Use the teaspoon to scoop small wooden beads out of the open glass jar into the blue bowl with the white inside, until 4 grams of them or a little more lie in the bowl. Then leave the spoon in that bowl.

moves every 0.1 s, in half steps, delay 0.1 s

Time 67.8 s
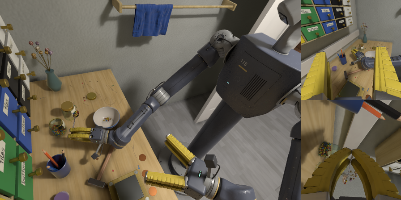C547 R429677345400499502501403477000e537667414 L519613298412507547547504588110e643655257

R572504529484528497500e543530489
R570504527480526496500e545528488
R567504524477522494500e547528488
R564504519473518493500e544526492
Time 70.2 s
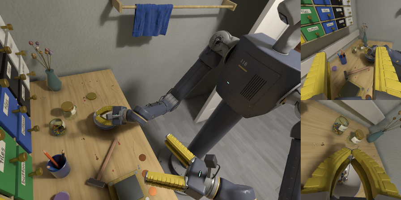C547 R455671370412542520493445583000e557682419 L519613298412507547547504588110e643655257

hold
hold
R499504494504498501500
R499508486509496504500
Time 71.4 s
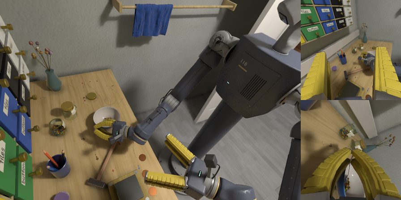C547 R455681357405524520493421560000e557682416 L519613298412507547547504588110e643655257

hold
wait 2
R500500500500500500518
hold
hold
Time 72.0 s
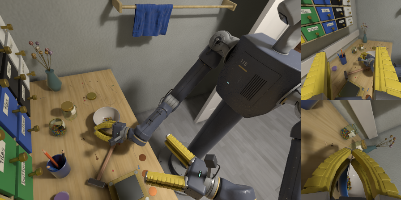C547 R455682357405524520493420560000e558682416 L519613298412507547547504588110e643655257

hold
hold
hold
R502500500
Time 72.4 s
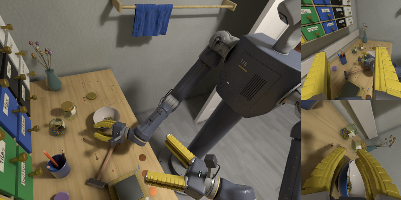C547 R455682357405524520493420560026e558682416 L519613298412507547547504588110e643655257

R506500499
R515496495
R528490489
R540480483500500500524e520506491
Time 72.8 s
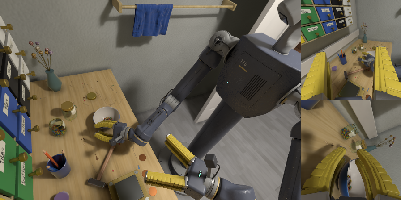C547 R456682356405524520493420560026e558682416 L519613298412507547547504588110e643655257

R545460477
R543438475
R541422475
R537420476
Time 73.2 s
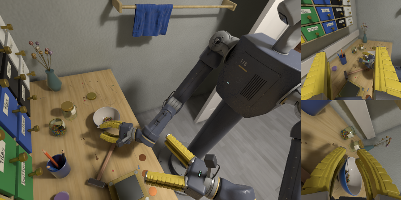C547 R465674352405524520492420560031e563683412 L519613298412507547547504588110e643655257

R526438482
R516460489
R507480495
hold
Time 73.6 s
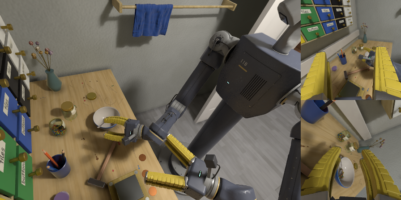C547 R470661349405524520492420560051e566682405 L519613298412507547547504588110e643655257

hold
hold
hold
hold
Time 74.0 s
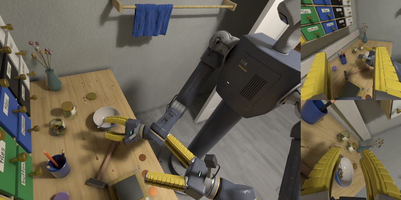C547 R471660348405524520492420560051e567682404 L519613298412507547547504588110e643655257

hold
hold
hold
hold
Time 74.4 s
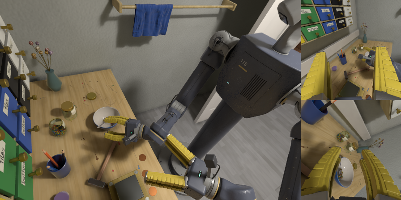C547 R471660348405524520493420560051e567682404 L519613298412507547547504588110e643655257

hold
hold
hold
hold
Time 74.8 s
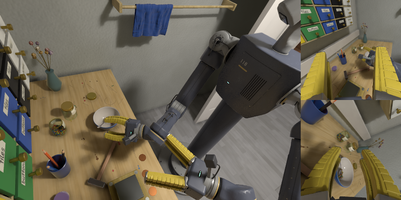C547 R471660348405524520493420560051e567682404 L519613298412507547547504588110e643655257

hold
hold
hold
hold
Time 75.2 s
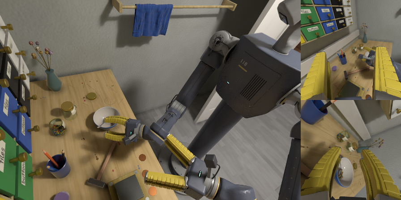C547 R471660348405524520493420560051e567682404 L519613298412507547547504588110e643655257

hold
hold
hold
hold
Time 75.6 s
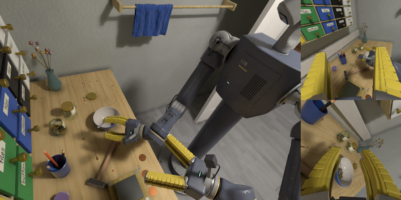C547 R471660348405524520493420560051e567682404 L519613298412507547547504588110e643655257

done
